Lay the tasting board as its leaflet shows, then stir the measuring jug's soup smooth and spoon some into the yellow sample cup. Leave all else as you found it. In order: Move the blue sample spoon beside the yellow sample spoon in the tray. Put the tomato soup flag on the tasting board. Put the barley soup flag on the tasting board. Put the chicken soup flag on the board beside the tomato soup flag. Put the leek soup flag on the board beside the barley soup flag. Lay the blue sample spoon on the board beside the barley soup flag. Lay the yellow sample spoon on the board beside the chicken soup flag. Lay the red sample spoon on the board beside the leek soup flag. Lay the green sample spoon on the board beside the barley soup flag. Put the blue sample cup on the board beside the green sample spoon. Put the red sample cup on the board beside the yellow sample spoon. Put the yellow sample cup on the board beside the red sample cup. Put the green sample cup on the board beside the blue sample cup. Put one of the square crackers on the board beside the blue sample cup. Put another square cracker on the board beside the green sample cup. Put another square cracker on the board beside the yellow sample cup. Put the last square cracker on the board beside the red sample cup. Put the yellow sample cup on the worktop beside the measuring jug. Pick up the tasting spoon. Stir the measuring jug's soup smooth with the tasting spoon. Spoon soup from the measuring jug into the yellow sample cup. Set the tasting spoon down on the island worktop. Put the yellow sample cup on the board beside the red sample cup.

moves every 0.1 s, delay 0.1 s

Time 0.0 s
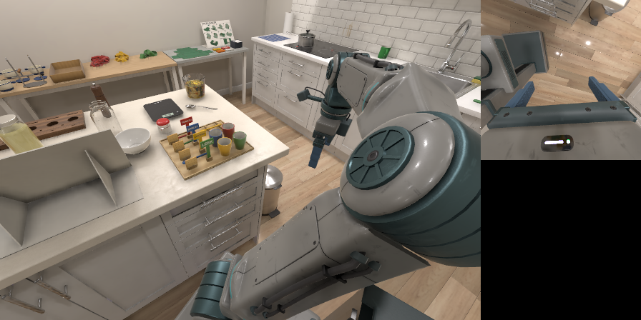C542 R556595365500600500556499583110e537530279 E445542

hold
E510497
E534490
E567480
E600470
E622463
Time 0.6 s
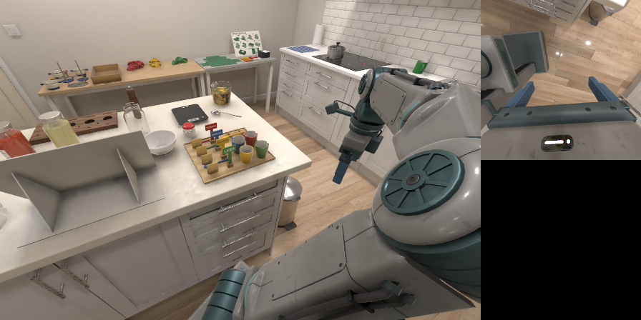C539 R578596353500600500569500572110e545532271 E455539

E630461
E620464
E596471
E560482
hold
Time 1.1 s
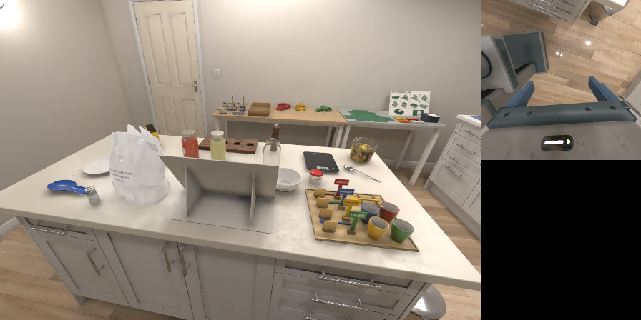C528 R635600282500600500598500518110e561535236 E490528

hold
hold
hold
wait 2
R496499509500499500460
R491499519499497500460
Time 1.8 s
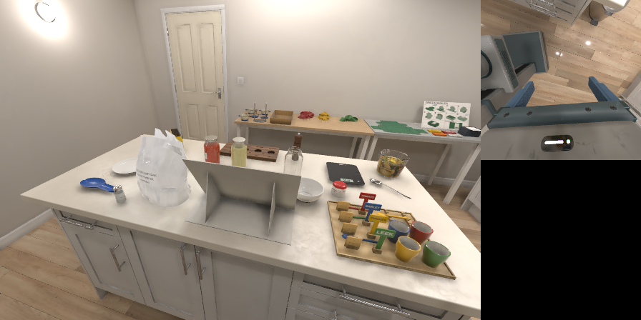C527 R639601273500600500599500511110e561536232 E494527

R485499530498493499460
R482500538497489498460
R480501544495486498460
R479503549495483498475
R479504551495481497500
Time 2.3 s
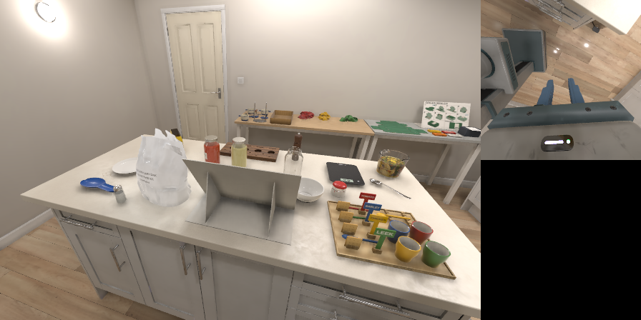C527 R631600290503600495596498527029e560533239 E494527

R480504551495481497500
R482504552495481497500
R485505553496481496500
R486506554497482495500
R487506554497482495500
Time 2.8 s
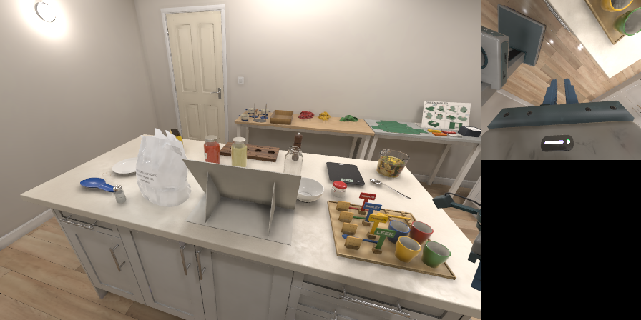C527 R620603318512599488581497559014e564531253 E494527

R489506555497481495500
R492507555497481495500
R493507556497481495500
R494508556498481494500
R496509556499482494500
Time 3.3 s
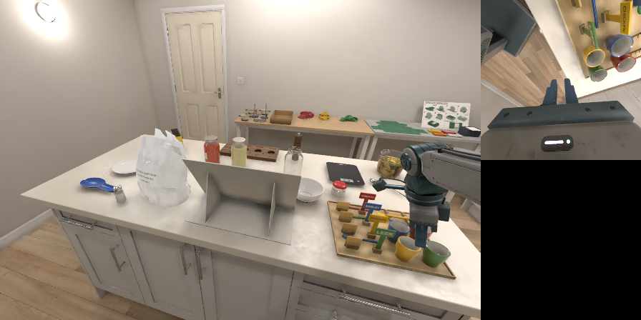C527 R614606348525596488555496584014e578536270 E494527

R497509555499483494500e517517540
R498510551499486495500e513517539
R498510545500489496500e511517534
R500509533501493498500e508515526
R501507522501497499500
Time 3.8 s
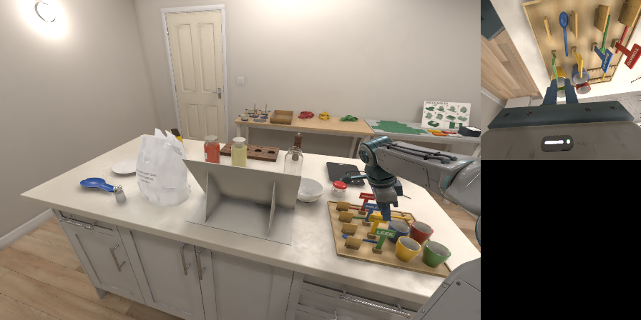C527 R612612376537593495529494596014e587546292 E494527

R500503511501499499500
hold
hold
hold
hold
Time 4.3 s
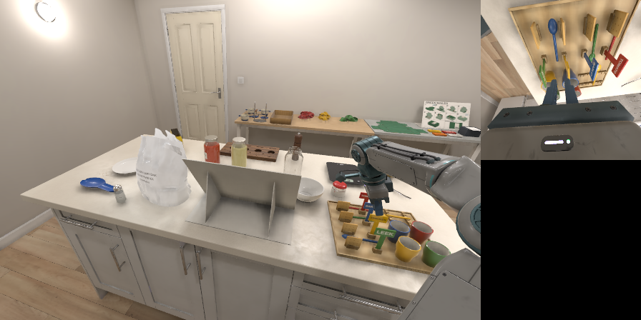C527 R612614382538593497526493596014e588549297 E494527

hold
R499504500
R498509500
R497514500
R496517499
R497520499
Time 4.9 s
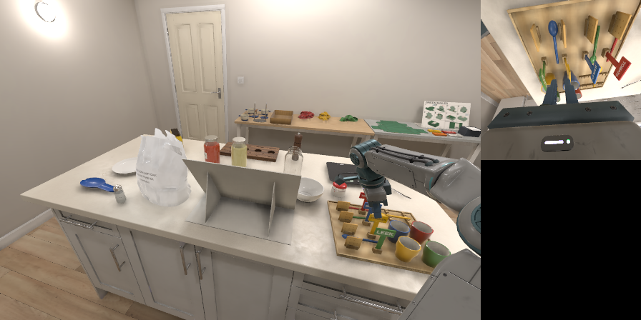C527 R611618382538592497526493596014e589550297 E494527

R498523500
R499525500
R499525500
R500524500500499500500
R500523500
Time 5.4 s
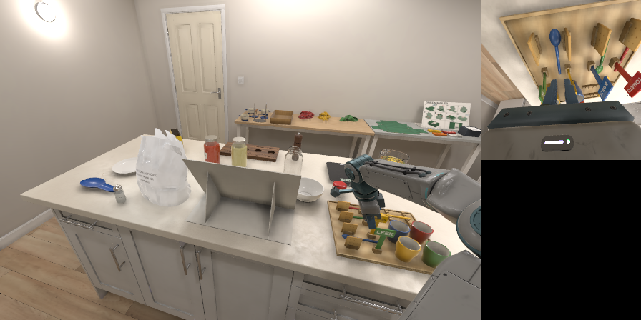C527 R610631382538593497526493596014e593554299 E494527

R500519500
R500514500
R500507500
R500502500
hold
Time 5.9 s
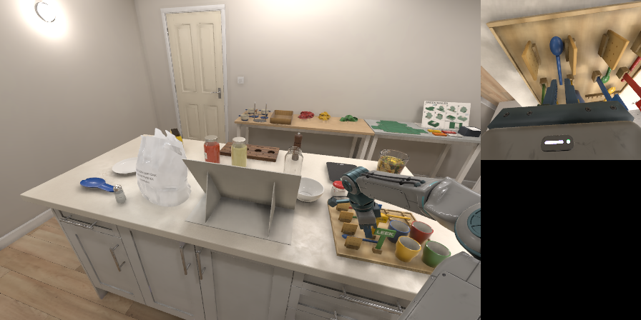C527 R610639382538593497525493597014e594556300 E494527

hold
R500502500
R499504500
R499507500
R500510499500501500500
R500511499
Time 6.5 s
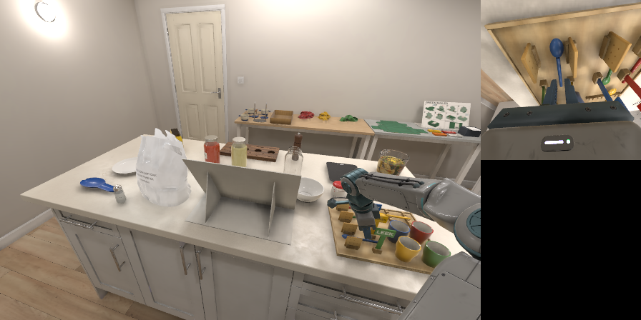C527 R610641382538593497525493596014e595557301 E494527

R500511500
R500509500e499501504
R500507500
R499503500
hold
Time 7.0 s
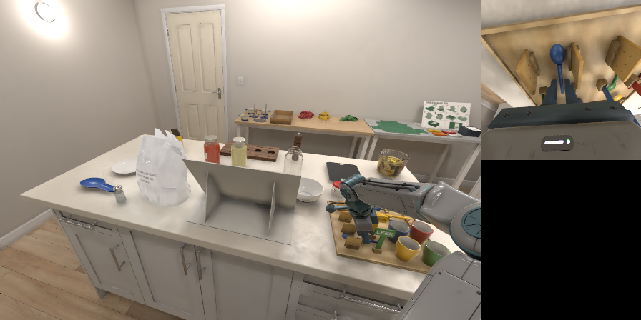C527 R610646382538593497526493596014e595558302 E494527

hold
R500500500500500500486
hold
hold
hold
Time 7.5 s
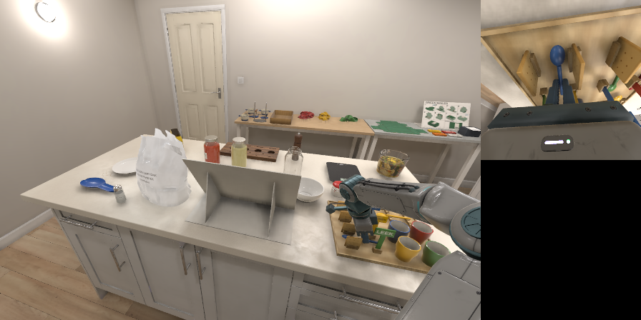C527 R610646382538593497526493596007e595558303 E494527

R500497500
R500491500
R500484500
R500479500
R500475500
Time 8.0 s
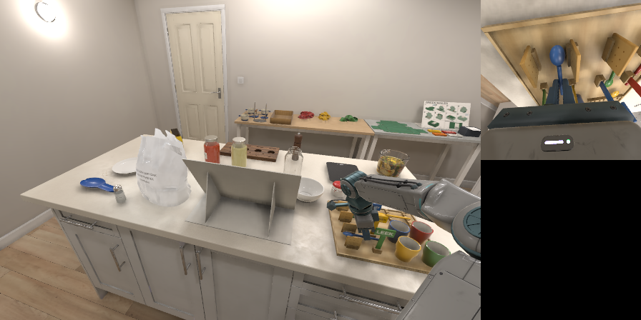C527 R610641382538593497526493596007e594556302 E494527

R501473499
R506472496
R513473494
R523474491
R534476489
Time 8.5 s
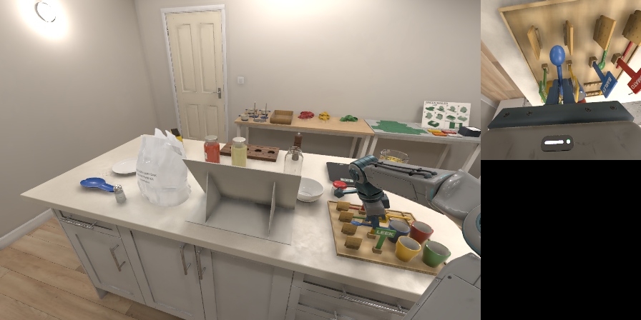C527 R614626380538593497526493596007e592552297 E494527

R543479491500499500500
R548483497
R549489507
R548495517e512522522
R542504527
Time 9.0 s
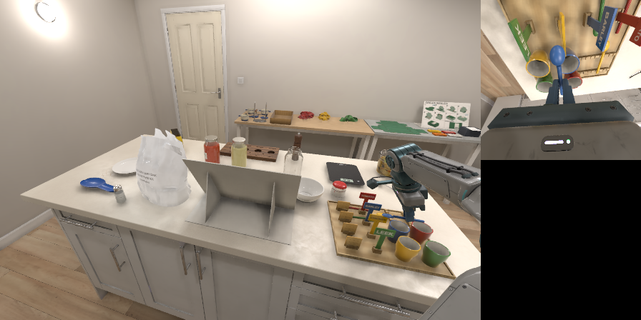C527 R638617380537593497525493597007e597556294 E494527

R534512535500499499500
R527522537
R518530536
R511534529
R506535521500499499500
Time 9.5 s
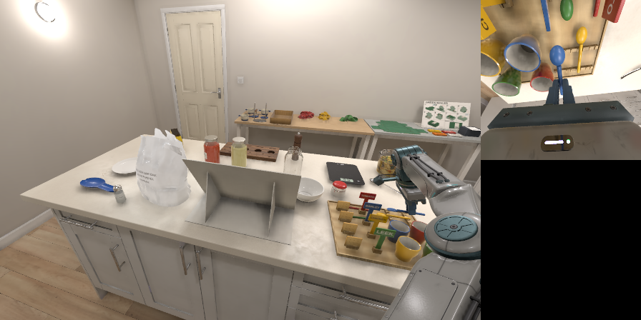C527 R654628397537593497525494597007e601574315 E494527

R503530513
R500522507
R500513503
R500506501
hold
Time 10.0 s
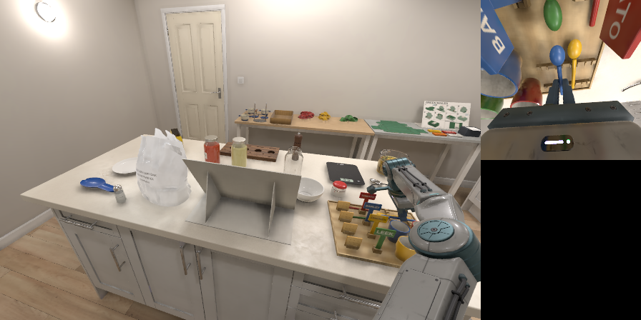C527 R655640402538593497524493597007e602584322 E494527

hold
hold
R500501500
R501503500
R501505499501500500500
R501506499
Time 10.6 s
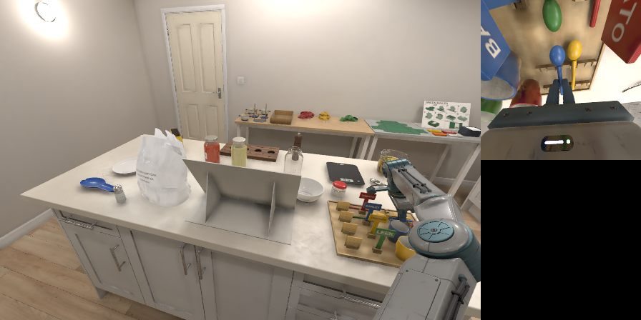C527 R655641402538593497524493597007e602584321 E494527

R500505499
R499504501
hold
R500501500
hold
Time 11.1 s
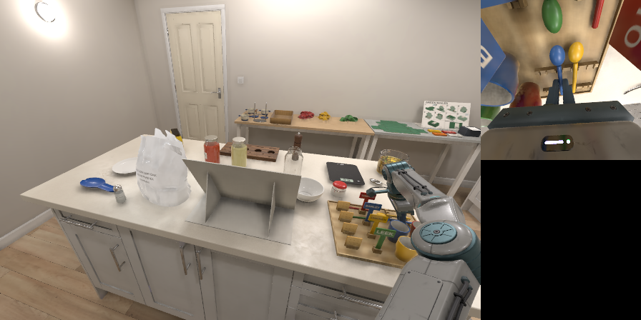C527 R655643402538593498524492597007e603585321 E494527

hold
R500500500500500500510
R500500500500500500509
hold
hold
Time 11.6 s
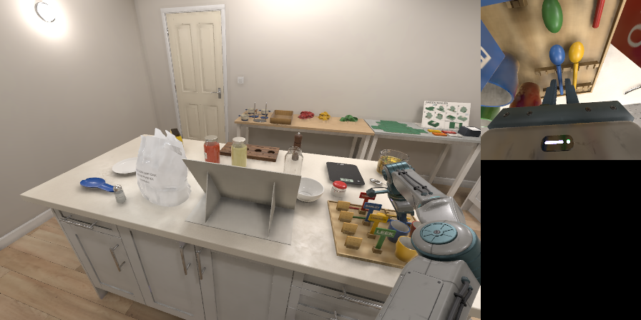C527 R655643402538593498524492597016e603585321 E494527

R499498500
R499494500
R499488500
R499481498
R497476496
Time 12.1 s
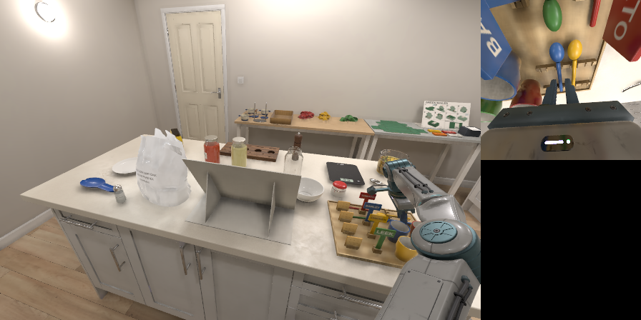C527 R655640402538593498524492597016e602584321 E494527

R492472489
R486470482
R480468474
R475470468499501500500e493459464
R471472463
